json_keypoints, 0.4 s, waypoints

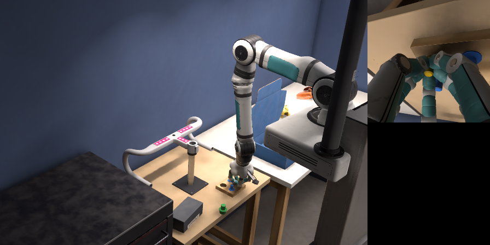R 444 -35 41, 25 -26 -93, 88 46 11, 7, tips 0 -10 147, 11 -3 147, 7 10 146, -7 11 147, -11 -3 147. Base. Camera -636 1321 1251, 65 -60 -47, -66 -75 4
{"arm": {"points": [414.1, -4.3, 153.4, 432.4, -41.4, 39.9, 456.2, -29.0, 42.9], "thumb": [0.0, -9.6, 146.8], "index": [10.9, -3.1, 147.0], "middle": [7.5, 9.7, 146.1], "ring": [-7.1, 10.6, 146.5], "little": [-10.6, -2.7, 146.7]}, "base": [0.0, 0.0, 0.000]}

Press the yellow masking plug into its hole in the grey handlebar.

{"arm": {"points": [439.5, -9.7, 216.4, 457.3, -32.5, 99.5, 473.8, -21.3, 101.5], "thumb": [0.0, 4.5, 138.2], "index": [-8.5, 2.7, 133.9], "middle": [-2.8, -3.8, 135.7], "ring": [3.7, -5.4, 135.1], "little": [8.4, 1.3, 134.7]}, "base": [-0.4, 0.5, 0.000]}
